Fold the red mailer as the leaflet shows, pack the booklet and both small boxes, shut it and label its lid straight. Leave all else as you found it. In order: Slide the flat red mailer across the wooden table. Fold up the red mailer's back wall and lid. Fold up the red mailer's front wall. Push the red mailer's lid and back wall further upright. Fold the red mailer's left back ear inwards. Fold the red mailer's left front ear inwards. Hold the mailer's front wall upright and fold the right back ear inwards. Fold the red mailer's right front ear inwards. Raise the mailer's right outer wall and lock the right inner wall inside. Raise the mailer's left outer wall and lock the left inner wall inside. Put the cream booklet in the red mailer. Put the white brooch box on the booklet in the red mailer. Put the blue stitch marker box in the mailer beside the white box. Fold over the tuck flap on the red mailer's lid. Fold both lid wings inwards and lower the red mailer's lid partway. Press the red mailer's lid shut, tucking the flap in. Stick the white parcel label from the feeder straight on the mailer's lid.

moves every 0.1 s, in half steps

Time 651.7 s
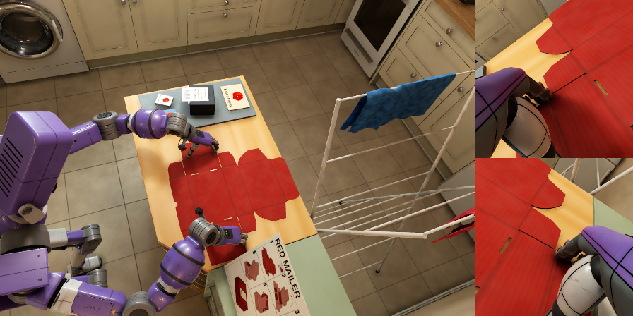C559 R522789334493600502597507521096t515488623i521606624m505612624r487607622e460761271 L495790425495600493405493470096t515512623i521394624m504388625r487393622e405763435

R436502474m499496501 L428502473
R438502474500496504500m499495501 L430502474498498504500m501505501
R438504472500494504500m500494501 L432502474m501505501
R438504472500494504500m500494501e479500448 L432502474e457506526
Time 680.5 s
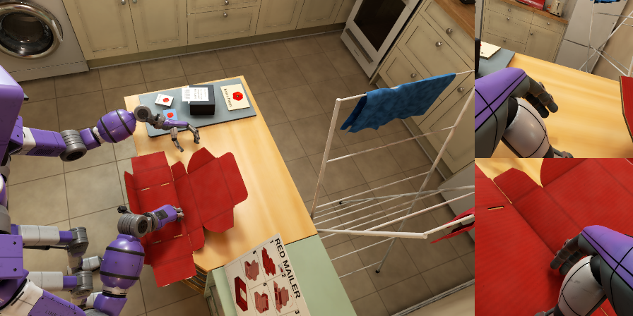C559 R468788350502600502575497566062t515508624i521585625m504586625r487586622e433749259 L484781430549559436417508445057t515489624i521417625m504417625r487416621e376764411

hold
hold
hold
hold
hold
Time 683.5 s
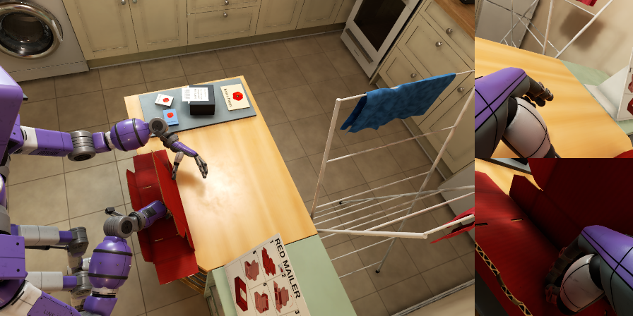C559 R461790356518597515572477565001t515543620i520559624m504560625r487563622e426756258 L485774390510547413401500488096t515510623i521394624m504394625r487393622e386760408

R495510491525506470500t500486505i501503502m500502501 L476514494t501505499
R495510493525506470500t499484505i501503501 L482512496t500505498
R495510493525506470500t499482504m500501500e438526476 L484512497t499505498
R495510491525506470500t498481504i500501500e433526482 L486512497t498505498
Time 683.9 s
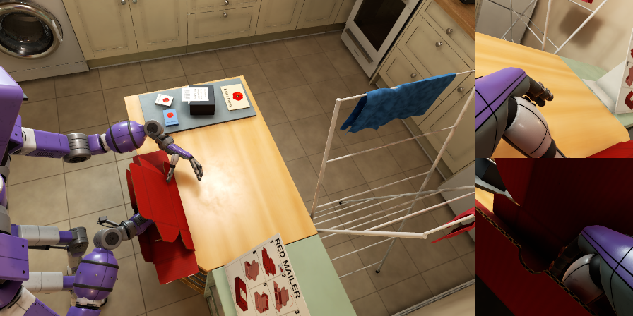C559 R461790356539586532566449555006t516540622i521562625m504562625r487562622e413761252 L481776388510547413401500489096t517511623i521394624m504394625r487393622e382763407

R495512491522504474500t498480504e431528490 L486512497
R495512493514502483500t497480504 L486512495t496504498
Rt497479504 L486516495
R500512498t496478504 L488518497t495503499
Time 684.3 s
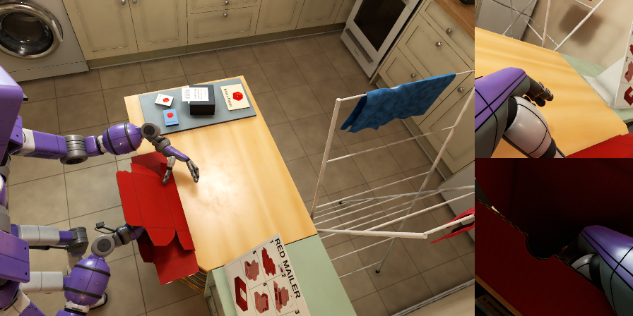C559 R460789355550576541559435548009t517538623i521562626m504562625r488562622e404765250 L478779387510547412401500488096t518513623i521394624m504394625r487393622e379765407

Rt496477504 L488518497
Rt496475504 L490514495500500500500t492504498
Rt496473504r500502500 L495512493
Rt496471504m500502501r500503500 Lt489506497
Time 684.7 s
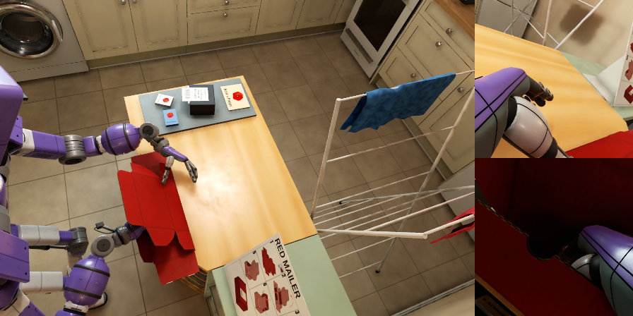C559 R460789355550576541560435547008t516539623i521562626m504560625r488561621e404765250 L477780388510547412401499488096t521511624i521394624m504394625r487393622e377766407

Rt496470503m500503501r500504500 L503508494t488506497
Rt496469503 L522494504t487506497
Rt496468503 L543482514500496498500t486505497
Rt495468502 L556482523498492496500
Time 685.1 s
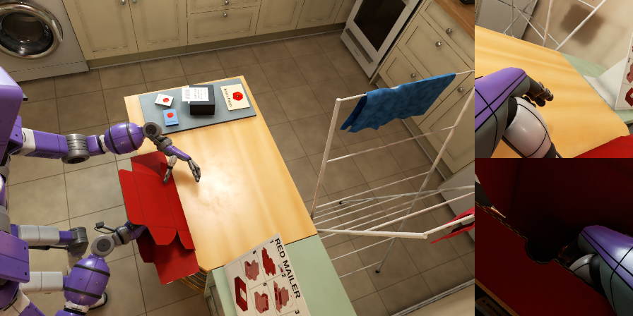C559 R460789355551576541559435547012t516536624i521562626m504563626r488564621e404765250 L481778389510546412401499488096t516517621i521394624m504394625r487393622e382763407

Rt495468502m500499500r500499500 L560492529496490496500t489499499
Rt495468502 L557506533494486495500t488496500e539470508
Rt495468502 L553518533494482495500t486493501e530474507
Rt495467502r500499500 L544516528496482496500t501495502
